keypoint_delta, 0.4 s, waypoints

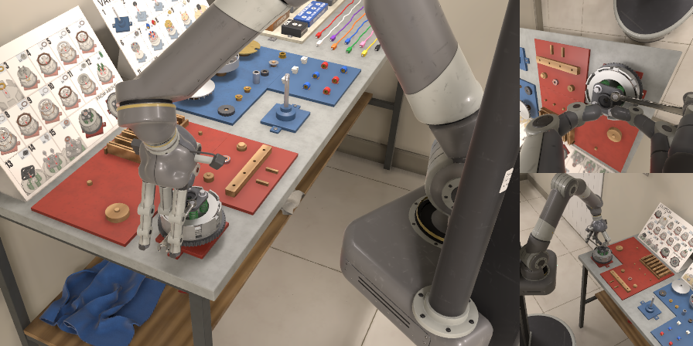R -137 739 891, 11 92 37, -30 38 -88, 14, tips 0 -20 158, 30 124 157, 0 18 160, -30 124 157. Base. Camera 862, 0 61 79, 100 -1 0

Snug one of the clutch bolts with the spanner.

R484499525563498459526502477t500500500i500499501m500500500r500500500 B500500500
